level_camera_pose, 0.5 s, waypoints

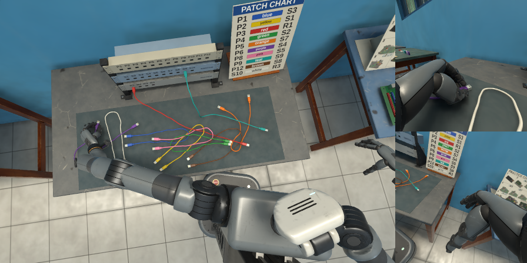R 678 972 100, -30 95 -3, -6 2 100, 96, tips 17 -13 122, 29 106 123, 6 107 125, -18 107 121. L -526 1178 285, 7 72 70, 86 31 -41, 9, tips 19 -34 123, 25 -58 124, 6 -60 125, -14 -43 57. Base. Camera 1196, 0 98 21, 100 0 0
R669743275470595497494502600096t500500500i500500500m500500500r500500500 L369794321507572570586531459009t500500500i500500500m500500500r500500500 B500500500

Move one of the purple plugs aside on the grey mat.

L369795321507572569586531459025t496511500i501494500m500495500r500502509
